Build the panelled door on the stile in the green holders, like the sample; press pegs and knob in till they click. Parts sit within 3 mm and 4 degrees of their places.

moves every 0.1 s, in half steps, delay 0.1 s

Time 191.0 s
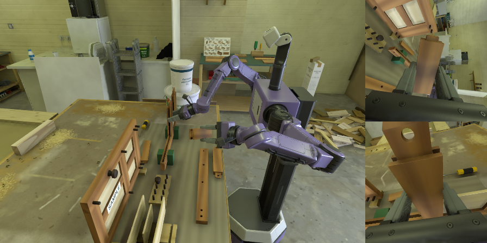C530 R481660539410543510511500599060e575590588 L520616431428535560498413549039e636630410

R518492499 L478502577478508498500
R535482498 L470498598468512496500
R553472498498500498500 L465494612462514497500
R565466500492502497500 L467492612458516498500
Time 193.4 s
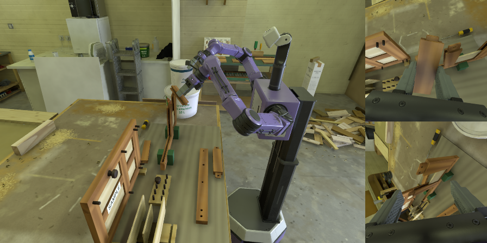C530 R517608601436570468555571544094e616597665 L497610515431572509545533583039e565608441

R512474535e506516511 L483498568463518524500
L484500566463518524500
L484502566465518526500
L483504568465518526500
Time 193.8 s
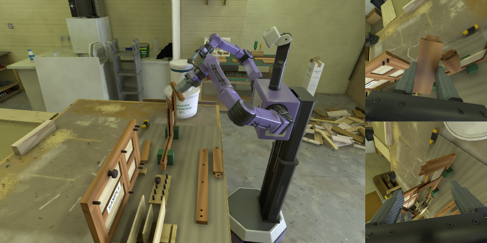C530 R519602608438570464559572537094e618600667 L494610526423564501547556568039e561602451

L483504568466518528500
L486504567466516528500
L486506565468516531500
L485508562470516533500e488500545
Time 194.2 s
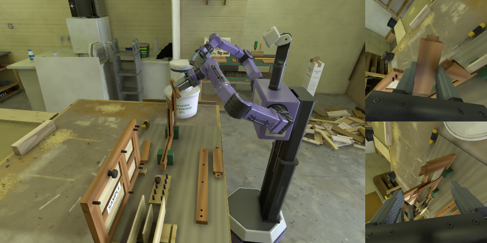C530 R519602608438570464559572537094e618600668 L491611538414551497543576550039e559599460

L485510562472518533500
L485514560473518534500
L485518558473518536500
L486522554475516538500
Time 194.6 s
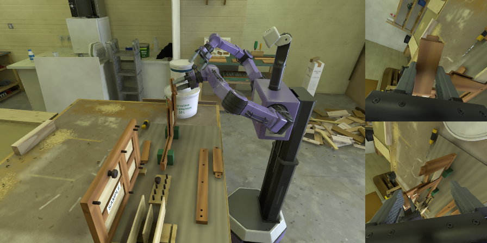C530 R519602609438570464559572537094e618601667 L488612549405533499531590531039e557599467

L487526550477516538500
L487532546479516537500
L492538535482516531500
L494542521487514526500
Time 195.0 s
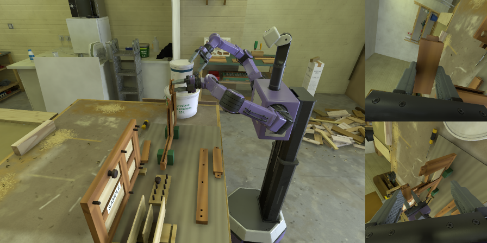C530 R519602609438570464559572537094e618601667 L486617558401511504512598516039e555601473

L498546510493510517500
L499546504
L502532500
hold
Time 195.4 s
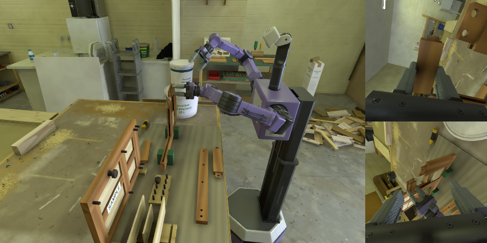C530 R519602608438570464559572537094e618601667 L485624560401500511501600510039e554604475

hold
hold
L500500498
hold
L498500500
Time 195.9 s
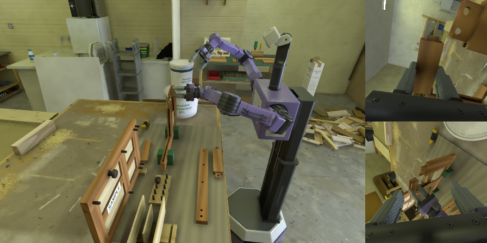C530 R519602608438570464559572537094e618601667 L485626560401500511501600510039e553604475

L498500502500498498500
L498502502
L498506502
L498510500
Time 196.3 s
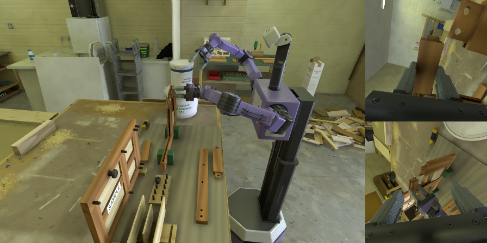C530 R519602609438570464559572537094e618601667 L485627561400501510502600510039e553604475

L500514500
L500514500
L502514502
L502514502
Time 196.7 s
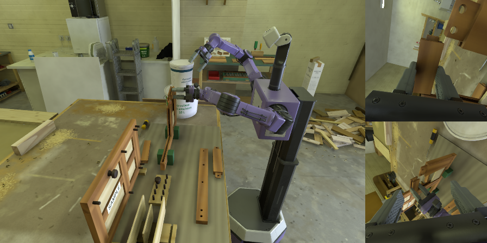C530 R519602608438570464559572537094e618601667 L484629561400501510502599510039e553605476

L502514502
L500514502
L500514500
L500514500
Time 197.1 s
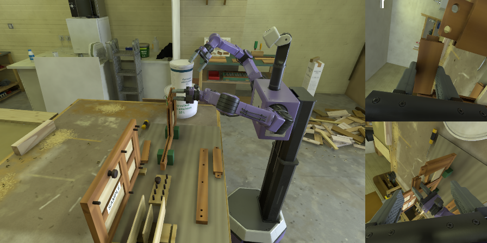C530 R519602609438570464559572537094e618601667 L484631561400501510502600510039e553606477

L500514500
L500512500
L500512500e496510499
L501508496e497508493
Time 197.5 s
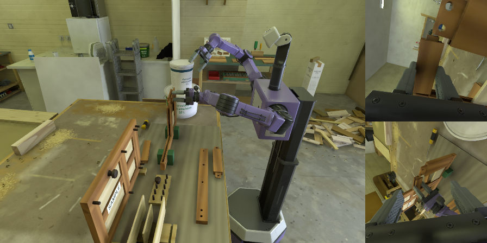C530 R519602609438570464559572537094e618601667 L484634561400501510502600510039e552607477

L500506490
L500502490498500500500
L499504492496500499500
L501504496494500501500
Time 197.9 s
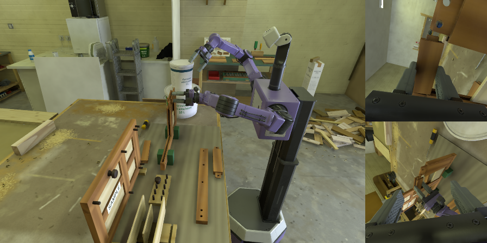C530 R519602608438570464559572537094e618601668 L484635560400501510502600509039e552608476

L500506500494500501500
L502506502492500501500
L502506502492500501500
L501508504492500501500
